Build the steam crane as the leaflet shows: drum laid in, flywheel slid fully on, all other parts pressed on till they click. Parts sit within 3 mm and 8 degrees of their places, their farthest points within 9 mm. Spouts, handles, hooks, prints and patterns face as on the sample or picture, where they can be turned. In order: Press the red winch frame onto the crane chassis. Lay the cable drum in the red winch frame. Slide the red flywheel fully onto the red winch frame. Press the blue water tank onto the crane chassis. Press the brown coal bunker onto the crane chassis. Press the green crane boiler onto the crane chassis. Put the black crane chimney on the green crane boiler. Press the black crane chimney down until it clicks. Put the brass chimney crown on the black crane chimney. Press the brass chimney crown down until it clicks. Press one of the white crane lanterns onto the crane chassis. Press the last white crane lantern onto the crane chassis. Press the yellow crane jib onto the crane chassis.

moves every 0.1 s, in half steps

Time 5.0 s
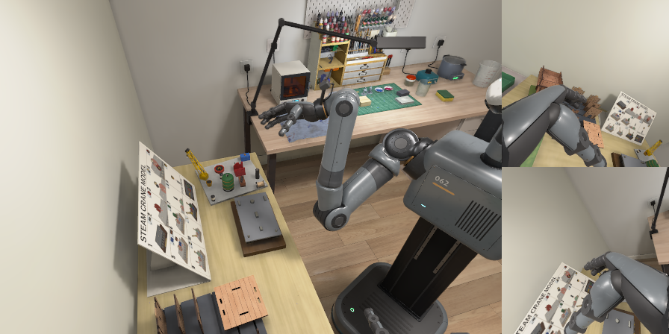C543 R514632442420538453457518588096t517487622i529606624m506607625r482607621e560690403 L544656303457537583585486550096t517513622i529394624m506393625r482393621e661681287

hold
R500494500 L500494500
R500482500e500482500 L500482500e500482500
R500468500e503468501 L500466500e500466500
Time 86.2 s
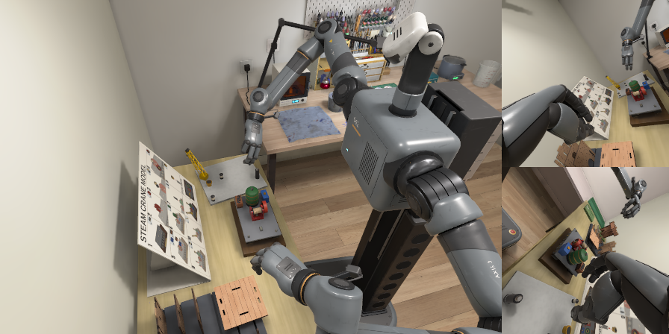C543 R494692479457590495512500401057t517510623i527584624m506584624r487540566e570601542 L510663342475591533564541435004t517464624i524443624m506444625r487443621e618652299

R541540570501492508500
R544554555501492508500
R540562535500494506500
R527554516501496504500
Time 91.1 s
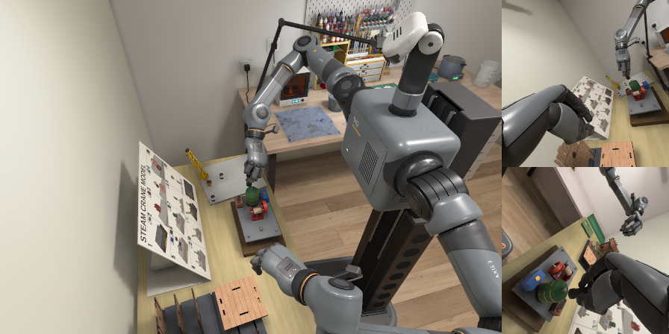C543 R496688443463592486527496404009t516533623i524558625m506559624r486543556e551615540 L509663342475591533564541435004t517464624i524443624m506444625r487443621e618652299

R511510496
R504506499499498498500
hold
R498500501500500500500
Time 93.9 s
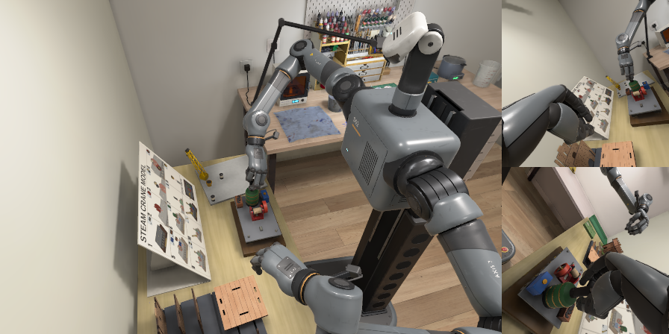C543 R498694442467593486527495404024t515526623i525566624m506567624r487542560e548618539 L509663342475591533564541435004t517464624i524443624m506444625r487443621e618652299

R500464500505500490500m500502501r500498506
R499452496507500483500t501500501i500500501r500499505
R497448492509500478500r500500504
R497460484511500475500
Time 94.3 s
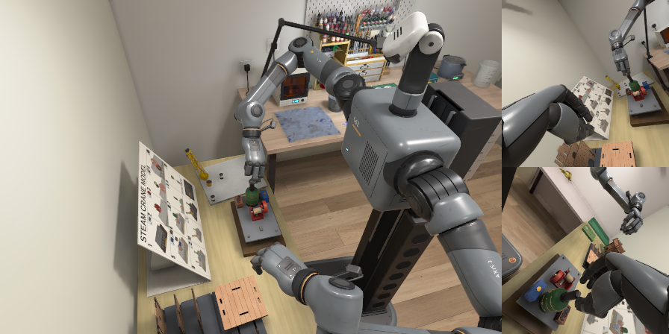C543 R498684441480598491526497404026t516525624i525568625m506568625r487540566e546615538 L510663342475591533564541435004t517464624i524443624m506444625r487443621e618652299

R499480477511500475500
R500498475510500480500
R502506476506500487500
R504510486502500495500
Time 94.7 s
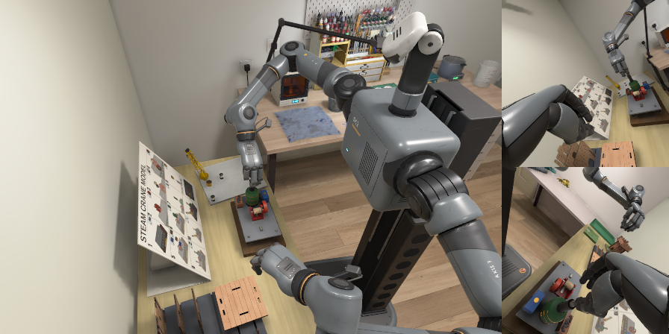C543 R499684436493600497526499404026t516525624i525568625m506568625r487540566e537617533 L509663342475591533564541435004t517464624i524443624m506444625r487443621e618652299

R502512495
R500514500
R500516500
R500522500
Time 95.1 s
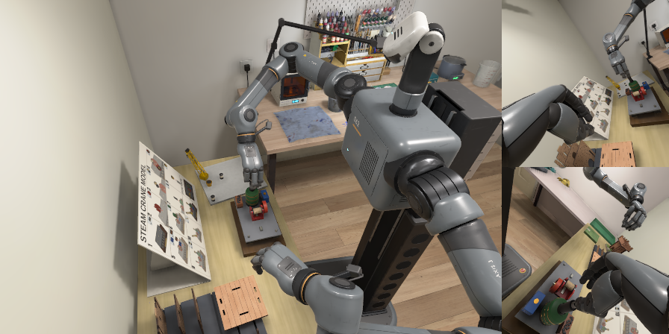C543 R499685436492600497526499403025t516526624i525568625m506568625r487540566e536618532 L510662342475591533564541435004t517464624i524443624m506444625r487443621e618652299

R501528502
R499534503t501499500i500500499
R497538503t502497501
R498538505
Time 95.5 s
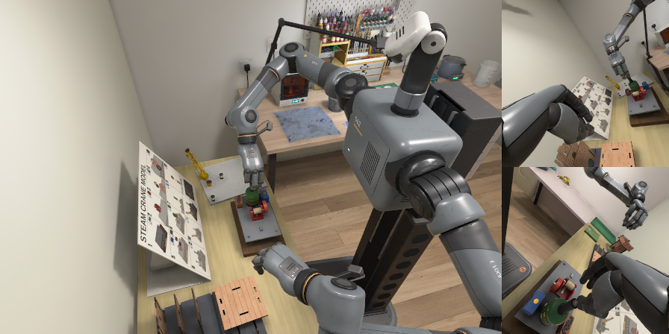C543 R499686436491600498526500403022t515529622i525567624m506568625r487540566e536618532 L510662342474591533564541435004t517464624i524443624m506444625r487443621e618652299

Rt503494502
Rt503493502
hold
Rt504492503
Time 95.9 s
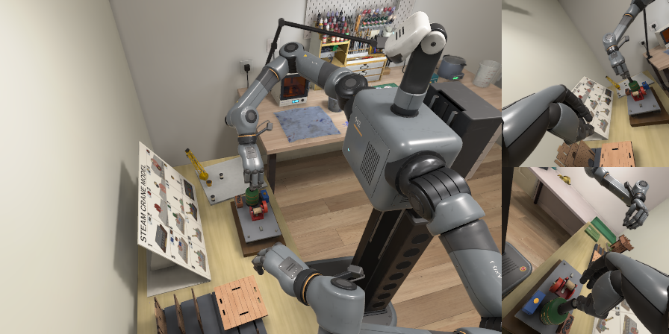C543 R499686436491600499526501403022t516529622i525568624m506568625r487540566e536618532 L510663341474591533564541435004t517464624i524443624m506444625r487443621e618652299

R498536507t504492503
R497538510t504491503
R496538512
R498538511t503494503
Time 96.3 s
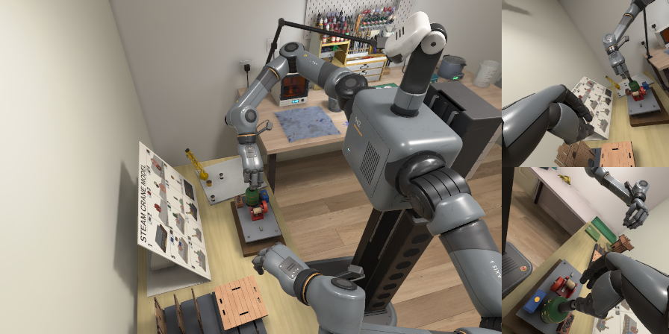C543 R499686436491600499526501403025t517526623i525568624m506568625r487540566e536618532 L510663341474591533564541435004t517464624i524443624m506444625r487443621e618652299

R498538511
hold
Rt503491502
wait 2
R499516509t504485501i500505501m500504500
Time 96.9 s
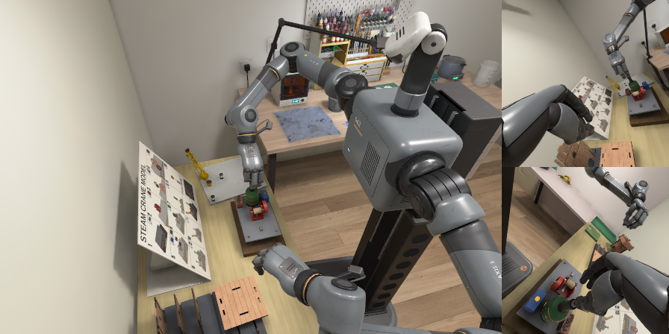C543 R499685436491600499526501403024t517527624i525568624m506568625r487540566e536618532 L510663341474591533564541435004t517464624i524443624m506444625r487443621e618652299

R497496510t504478500i501510500m500510500
R496486508t503478499i501510500m500510500
R496478506497502499500t498496499
R486476515498508501500t497506499i500502500
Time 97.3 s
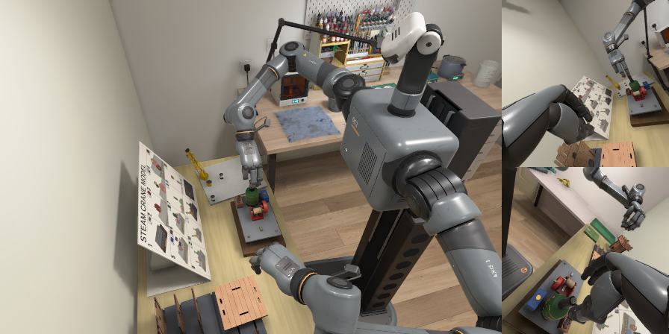C543 R498683438493600498526500403054t520507624i526578625m506578625r487540566e538617533 L509663342475591532564541435004t517464624i524443624m506444625r487443621e618652299

R464476529500516500500
R440486548500522500500
R426496561500526500500t499502500
R422506569501526502500e513492506
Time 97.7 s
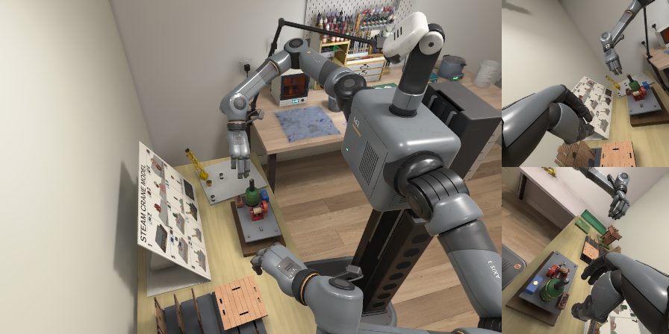C543 R487680447493600499511500401048t517514624i526578625m506579625r487540566e541615535 L509663342475591533564541435004t517464624i524443624m506444625r487443621e618652299

R422510569501526504500
R423518567503526501500
R425526564503526501500
R424536562501526502500
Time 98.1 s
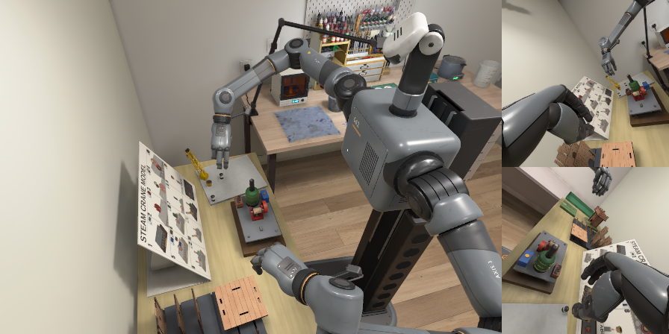C543 R470683462492600501491501400047t517515624i526578625m506579625r487540566e541616535 L510663342475591533564541435004t517464624i524443624m506444625r487443621e618652299

R426546561501524504500
R435560556501524504500
R445570549501522504500
R457584536501520504500
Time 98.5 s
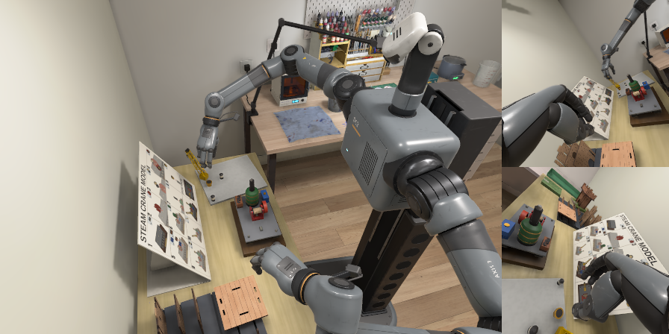C543 R456695474491600503474500403047t517515624i526578625m506579625r487540567e538622534 L509663342475591533564541435004t517464624i524443624m506444625r487443621e618652299

R471594525501516502500
R484592514501510502500
R492582507501506502500
R498562501
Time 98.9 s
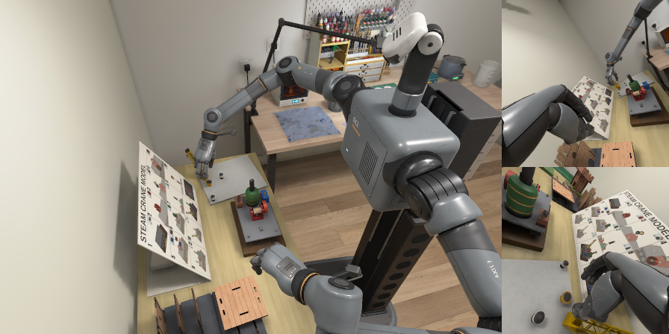C543 R451712478490599504466501406047t517515624i526578625m506579625r487540567e535632531 L509663342475591533564541435004t517464624i524443624m506444625r487443621e618652299

R502542499
R500524500
R501514497
hold
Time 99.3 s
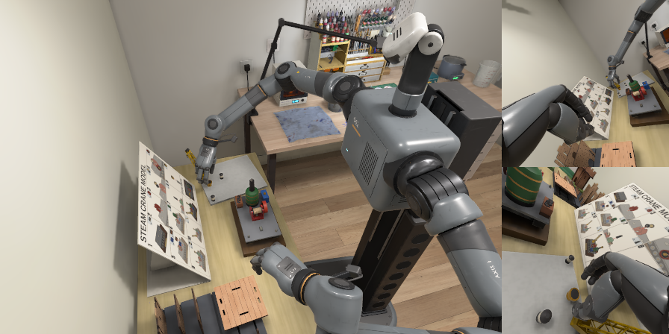C543 R451721478490599504466500406047t517515624i526578625m506579625r487540566e534636530 L509663342475591533564541435004t517464624i524443624m506444625r487443621e618652299

R500502500
hold
hold
R500506500t500503500i500497500m500497500
R503516501t500505500i500495500m500495500
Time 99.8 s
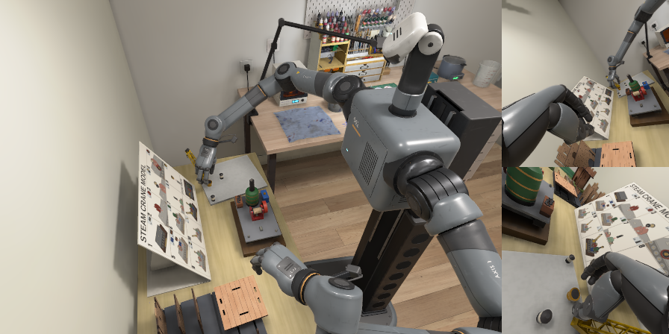C543 R451721478490599504466500406046t517515624i526578625m506578625r487540566e534636529 L509663342475591533564541435004t517464624i524443624m506444625r487443621e618652299

R503526501m500495500
R502530499t500504500i500495500m500495500
R500526500t500504500i500495500m500495500
R500518500t500504500i500495500m500495500
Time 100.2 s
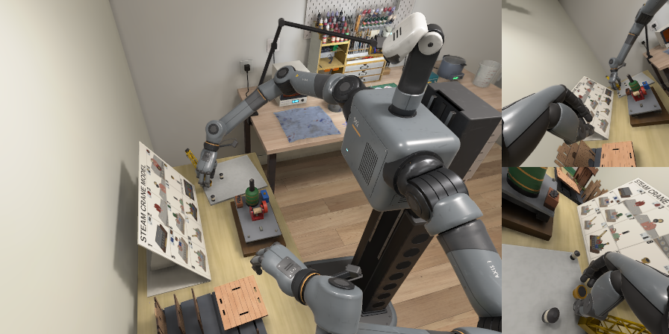C543 R451726478490599504466500406035t517520624i526572625m506572625r487540566e533640528 L509663342475591533564541435004t517464624i524443624m506444625r487443621e618652299

R502510499t500504500i500495500m500495500
Rt500504500i500495500m500495500
R500500500t500505500i500495500m500495500
Rt500505500i500495500m500494500
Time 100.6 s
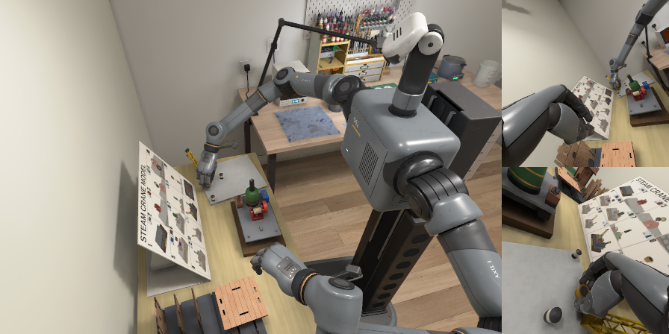C543 R451728478490599504465500406023t517526624i525565625m506565625r487540566e533641528 L510663342475591533564541435004t517464624i524443624m506444625r487443621e618652299

Rt500502500i500495500m500494500
Rt500505499i500498499m500498499
Rt502516496i500494498m500494497r500500498
R500498500t503526491i499490496m500490495r500500497
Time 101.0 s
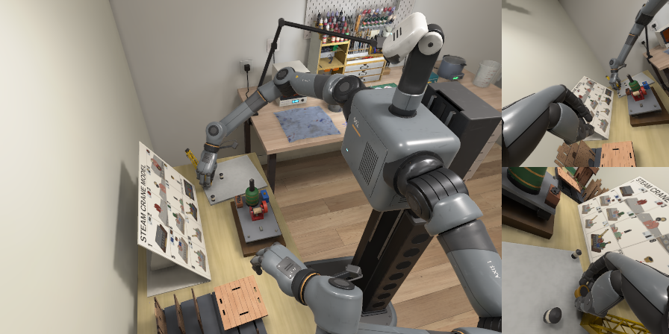C543 R451728478490599504466500406019t517527624i525563625m506563625r487540566e533641528 L509663342475591533564541435004t517464624i524443624m506444625r487443621e618652299

R500490500t503528490i499487496m500488494r500500497
R500476500t503527490i499486495m500486494r500500497
R500456500i499485495r500500497
R502436499r500500497
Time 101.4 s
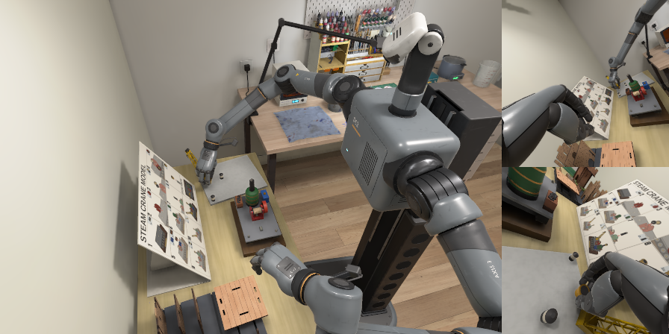C543 R451723478490599504466500406017t517529623i525563625m506563625r487540562e534637529 L509663342475591533564541435004t517464624i524443624m506444625r487443621e618652299

R505416496r500500497
R510404492
R520400485r500501497
R529404475500498500500
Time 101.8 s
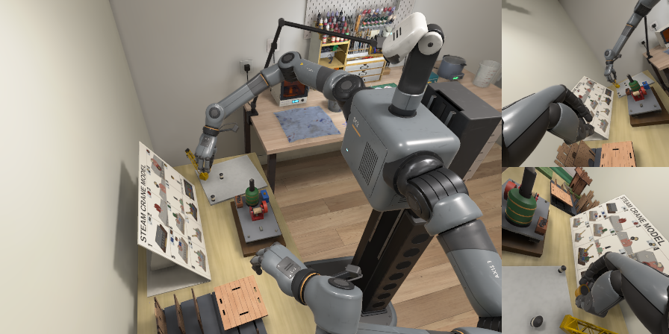C543 R454704476489599504465500406017t517529623i525563625m506563625r487541559e537626533 L509663342475591533564541435004t517464624i524443624m506444625r487443621e618652299

R543412466500494500500
R555422458499490498500r500501499
R565436450499488496500
R570448444497486497500
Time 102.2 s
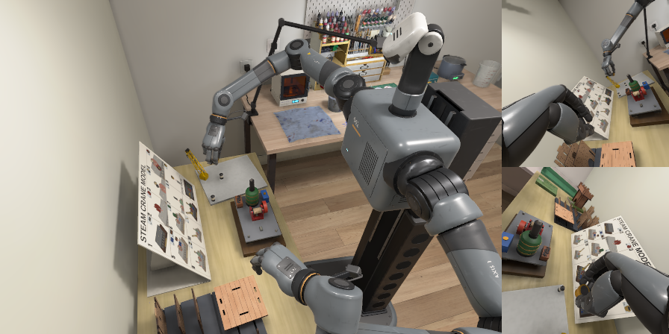C543 R465687468490599504471501404017t517529623i525563625m506563625r487542557e543616537 L510663342475591533564541435004t517464624i524443624m506444625r487443621e618652299

R575458440497484499500
R578468437499482498500
R582478436499482496500e509480501
R580484439497480497500
